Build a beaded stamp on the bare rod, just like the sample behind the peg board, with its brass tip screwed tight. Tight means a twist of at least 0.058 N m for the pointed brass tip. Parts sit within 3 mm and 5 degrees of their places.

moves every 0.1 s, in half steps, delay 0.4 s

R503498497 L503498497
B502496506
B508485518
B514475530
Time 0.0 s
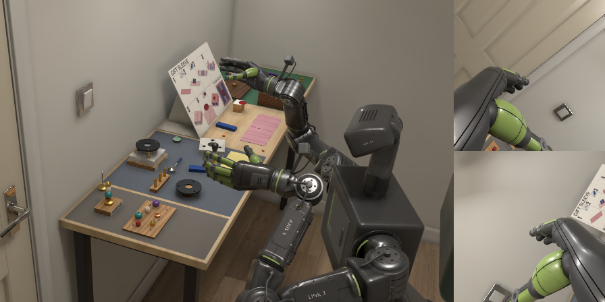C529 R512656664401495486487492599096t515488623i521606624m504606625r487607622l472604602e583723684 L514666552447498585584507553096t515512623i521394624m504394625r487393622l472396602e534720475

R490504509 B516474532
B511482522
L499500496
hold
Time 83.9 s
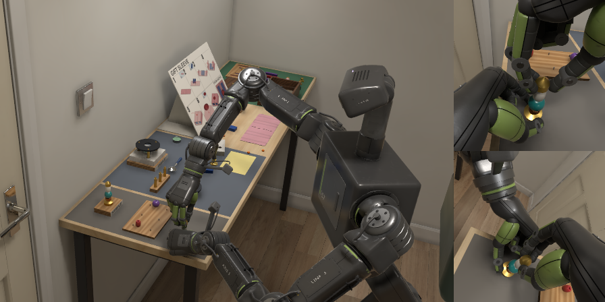C529 R488748588500600500448500414010t515534624i524560625m506559625r490542556l478542551e534669669 L486764587505570571599504490014t517473624i516434625m506455563r490457556l478458551e548734484

R500498497501584499500
R502498496501598499500
R502498496503606500500
R500498497504608499500e441504408
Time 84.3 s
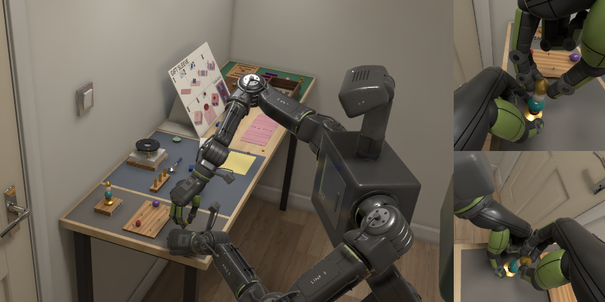C529 R488748587500600500412500452010t515534624i524560625m506559624r490542556l478542551e533677670 L486764587505570571599504490014t517473625i515434625m506455563r490457556l478458551e548734484

R500500497503608497500t503510497i499494498m500497499r500501500e447496403
R500500497503608497500
R503500497503608497500e465502411
R503500497503606497500e475474412
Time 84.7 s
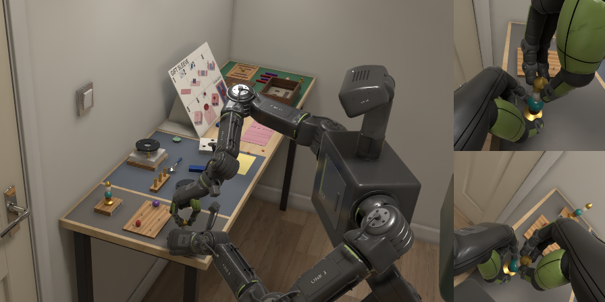C529 R488747587500600499403500526010t515534624i524560625m506559624r490542556l478542551e522680655 L486764587505570571599504490014t517474625i515434625m506455563r490457556l478458551e548734484

R501498499503592497500e484458420
R501498499503574497500e492468440
R501498499501542499500
hold
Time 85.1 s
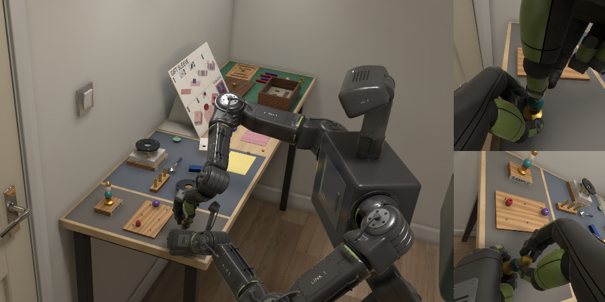C529 R487747587499600499450500587010t515535624i524560625m506559625r490543556l478542551e514678636 L486764587505570571599503490014t517473625i515434625m506455563r490457556l478458551e548734484

R504498499499504499500t502508498m500497499
Rt502506499i498496499m500498500
hold
Rt502505499i499496499
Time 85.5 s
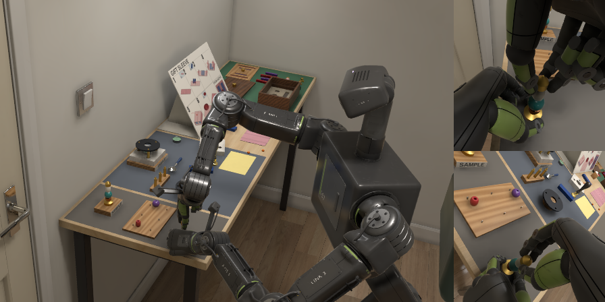C529 R487747587499600500483500599010t515535624i524560625m506559625r490543556l478542551e513674629 L486764587505570571599503490014t517473625i515434625m506455563r490457556l478458551e548734484

R503500500500498500500t500502499i500498499m500499499
R503500500500494500500t500499500i501500500m500500499
R501500499500480500500t500497500i500503500m500503500
R501498499500464500500t500495500i500505500m500505500e505484512
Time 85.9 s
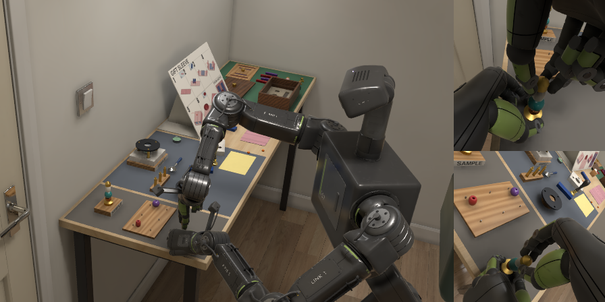C529 R488747587500600500484500599011t515535624i523560625m506560625r490543556l478542551e513674629 L486764587505570571599504490014t517473625i515434625m506455563r490457556l478458551e548734484

R501498499499436501500
R503496500499408501500
R504496502499396501500i500499500m500501500e524478568
R504498502499396501500i500499500
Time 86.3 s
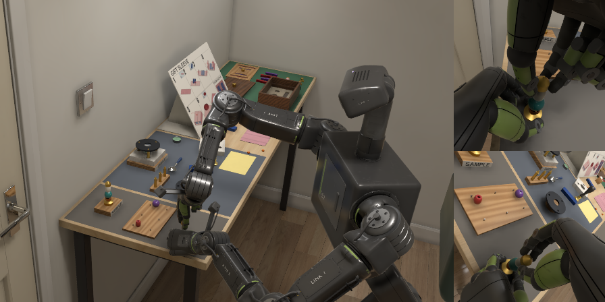C529 R488747587500600500469500595017t515532624i524564625m506563625r490543556l478542551e514673630 L486764587505570571599503490014t517473625i515434625m506455563r490457556l478458551e548734484

R503496500499394501500e537488582
R503496500499396501500t500499500r500499502l500499501
R504496502499394501500i500501500r500500504l501498505e551502589
R503498503499396501500t500499500r500499504l500499504
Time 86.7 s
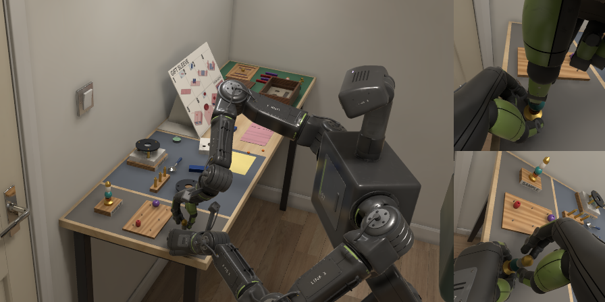C529 R488747587500600500413500549021t515529624i524565625m506565625r490543556l478542551e519668644 L486764587505570571599503490014t517473625i515434625m506455563r490457556l478458551e548734484

R501496501497408503500t500499500r500500504l500499503e543498556
R499498501497422503500l500500502
R500498500499430501500i500501500r500500502e517468506
R500496500499442501500m500501500r500500502l500500502
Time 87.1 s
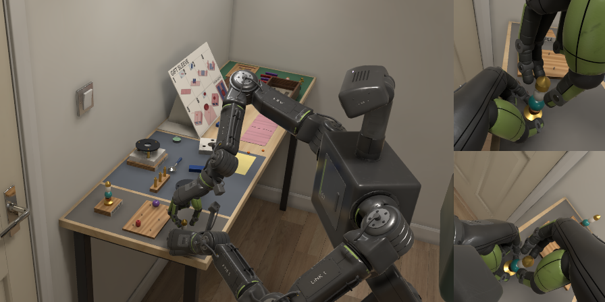C529 R488747587501600500402501482022t515528624i524565625m506566625r490543559l478540553e526668659 L486764587505570571599503490014t517473625i515434625m506455563r490457556l478458551e548734484

R496494498499454501500
R497496500500458503500r500500502l500500502e499506501
R497498500500458503500r500499501e500544521
R501500501500456500500r500499501e500566527
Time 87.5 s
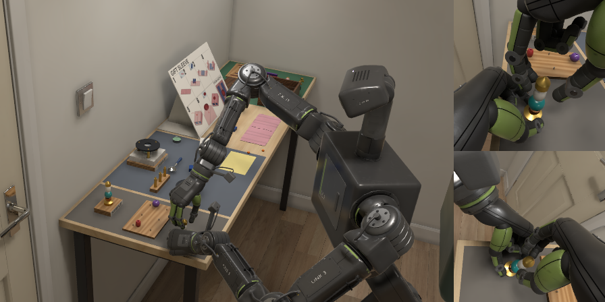C529 R488748588500600500431500427023t515528624i524566625m506566625r490542562l478540556e533663666 L486764587505570571599503490014t517473625i515434625m506455563r490457556l478458551e548734484

R501500501501448501500r500499501l501500501e497582524
R501498501501436501500e492586512
R501500501500430500500r500499501e485578495
R503500500500416500500r500499501l500499501
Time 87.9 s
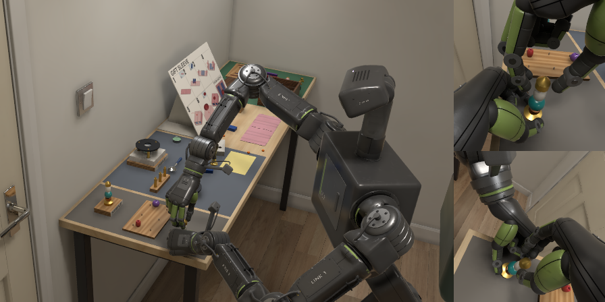C529 R488747587500600500455500411024t515528624i524566625m506567625r490542564l478540558e533665667 L486764587505570571599503490014t517473625i515434625m506455563r490457556l478458551e548734484

R501498499500402503500
R500498497499394501500
R500500497500392500500
R502500496501392501500e449508406
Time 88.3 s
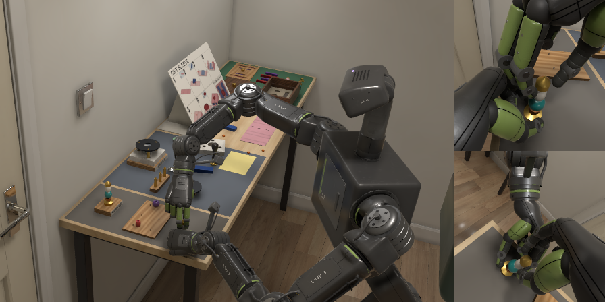C529 R488748588501600500503500400024t515528624i524566625m506567625r490541565l479540559e532682669 L486764587505570571599503490014t517473625i515434625m506455563r490457556l478458551e548734484

R503498497501392501500e456492404
R501498499501394501500
R501498499501394501500e474490415
R501496499501394504500
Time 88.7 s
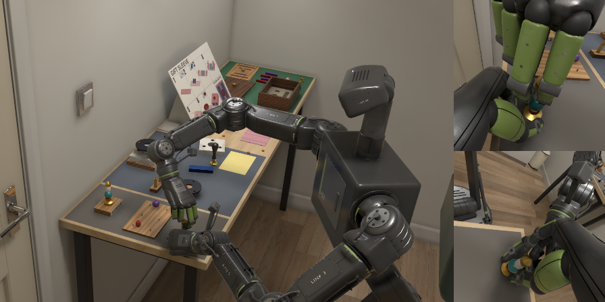C529 R487747588500600499580499440024t515528624i524566625m506567625r490540566l478539560e519689650 L486764587505570571599503490014t517473625i515434625m506455563r490457556l478458551e548734484

R501496499501396504500e487486441
R501498499501410501500e491478451
R501498499501428501500e495470464
R501498499501458501500
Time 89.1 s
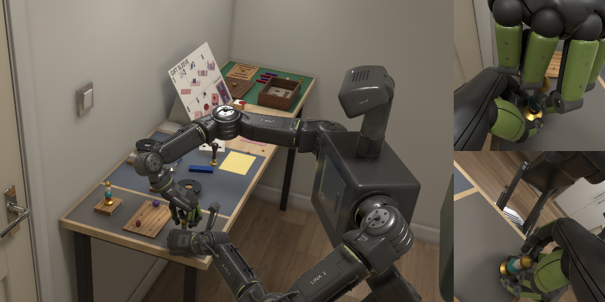C529 R487747587500600499599500515024t515528624i524566625m506567625r490540566l478539560e513687633 L486764587505570571599503490014t517473625i515434625m506455563r490457556l478458551e548734484

hold
R501498501501498501500
hold
Rt500504500i500496500m501496500
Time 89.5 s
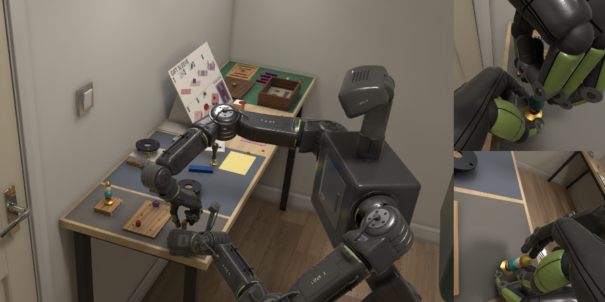C529 R487747587500600500578500563024t515528624i524566625m506567625r490540566l478539560e512683626 L486764587505570571599504490014t517473625i515434625m506455563r490457556l478458551e548734484

R503498500500502500500
Rt500504500i500496500m500495500
R503498500500504500500t500504500i500496500m500495500
Rt500504500i500496500m500495500
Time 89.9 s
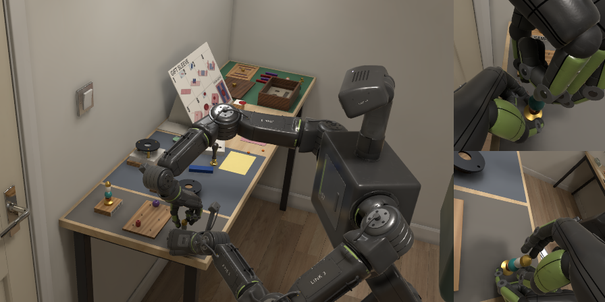C529 R487747587500600500577500564023t515528624i524566625m506566625r490540566l478539560e512683626 L486764587505570571599503490014t517473625i515434625m506455563r490457556l478458551e548734484

R503498500500504500500t500504500i500497500m500495500
R503498500500504500500t500501500i499499500m500499500
R500498500500506500500t500505498i499497499m500498499r500500499l501500499
R500498500500510500500t501510497i499495499m499496498r500500497l501500497
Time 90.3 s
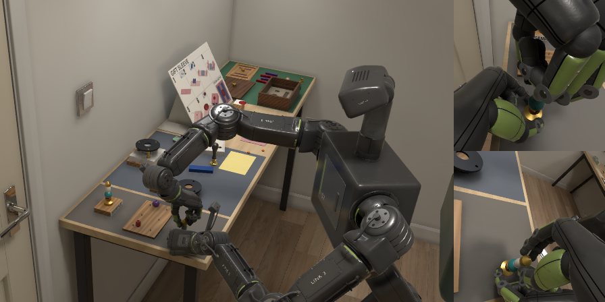C529 R487747587500600500578500562013t515533624i524561626m507560625r490540566l478539560e512683626 L486764587505570571599503490014t517473625i515434625m506455563r490457556l478458551e548734484

R503498500500522500500t501508498i499496499m499497498
R503498500500540500500m500496498r500500497l501500497e501502507
R501498501500562500500m500497498r500500497l501500497
R501498501500582500500
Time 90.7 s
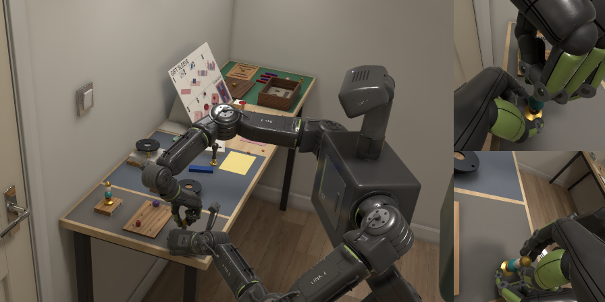C529 R487747587500600500581500559012t515533624i524561626m507559626r490540565l479539559e512683626 L486764587505570571599504490014t517473625i515434625m506455563r490457556l478458551e548734484

R501498501500594500500t502508497i499496498r500500497l500500498e512510554
R503498503500602500500t502509497i499495498m500496498r500500497l500500498
R503498503500606500500t502510497e526498579 Le501496501
R504498502500606500500i499494498r500501498l500501498
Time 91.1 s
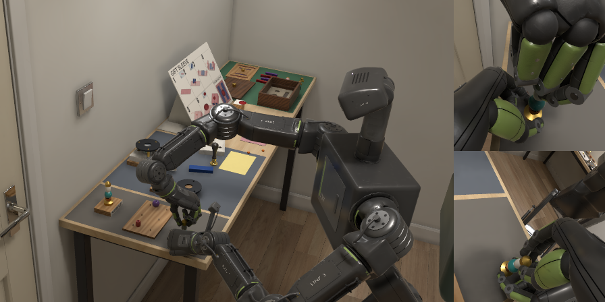C529 R487747587500600500599500517011t515534624i523560626m506559625r490540561l479539555e513685631 L486764587505570571599504490014t517473625i515434625m506455563r490457556l478458551e547735484

R504496502500606500500t501510497e541494587 Le497502500
R503498500500606500500
R503496500500606500500m500496499r499501499l500501499e551486580
R503496500499602501500
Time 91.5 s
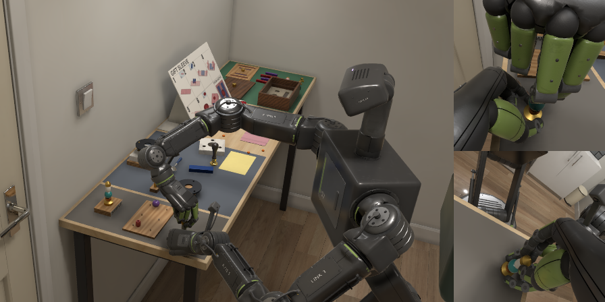C529 R487747588500600501587500451010t515534624i523561625m506559624r491540558l479539553e516685643 L486764587505570571599504490014t517473624i515434625m506455563r490457556l478458551e548733484

R504496499499594501500e544468552
R504496496499584501500r500502499l500501499
R504494496500576500500e521442511
R504494496500562500500
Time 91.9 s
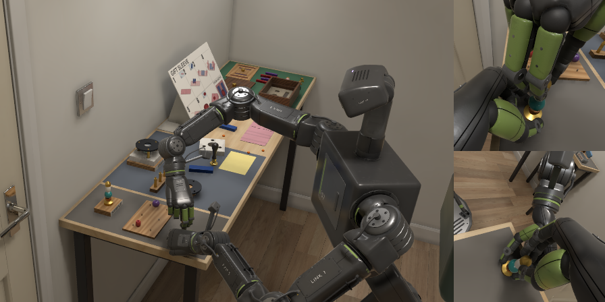C529 R487748588501600501516500401010t515534624i523561625m506559625r490541557l478541551e529682666 L486764587505570571599504490014t517473624i515434625m506455563r490457556l478458551e548734484

R506494495500552500500e506456495
R506496495499550499500e503482497
R506496495499552499500e503510506
R506496497501558499500e499538511
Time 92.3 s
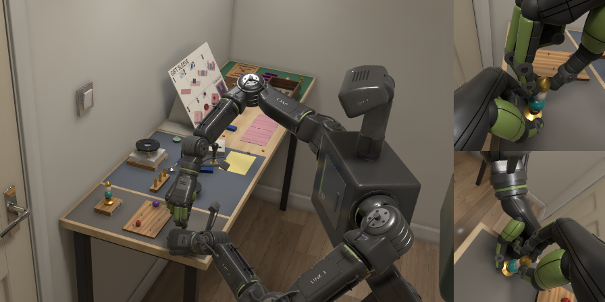C529 R488748588500600500465501406010t515534624i523561625m506559625r490543556l478542551e533674670 L486764587505570571599504490014t517473624i515434625m506455563r490457556l478458551e548734484

R504498499501566499500e491550502 Lt500489497
R500498497501574499500
R500498497501586499500
R502498496501596499500
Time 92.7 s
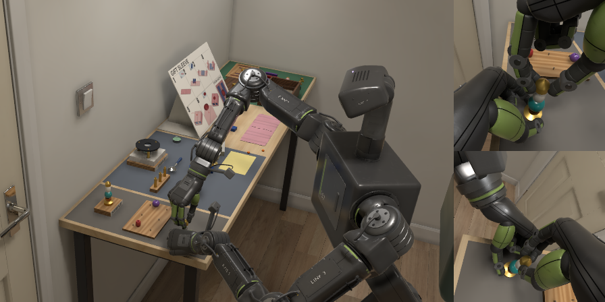C529 R488748588500600500428500431010t515534624i523560625m506559625r490543556l478542550e534672670 L486764587505570571599504490014t517473625i515434625m506455563r490457556l478458551e548734484

R502498496501602499500
R502500496504604499500e442500409
R503500497503608497500
R503498497503608497500
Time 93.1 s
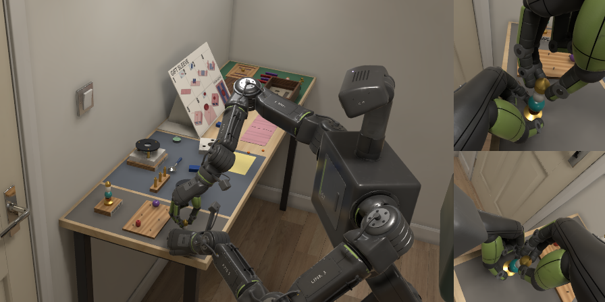C529 R488747587500600499401500487010t515534624i523560625m506559625r490543556l478542550e528677664 L486764587505570571599504490014t517473624i515434625m506455563r490457556l478458551e548734484

R501500499503606497500e466512415
R503500497503604497500e474486415
R503500497503592497500e484466423
R503500497503572497500e491470443
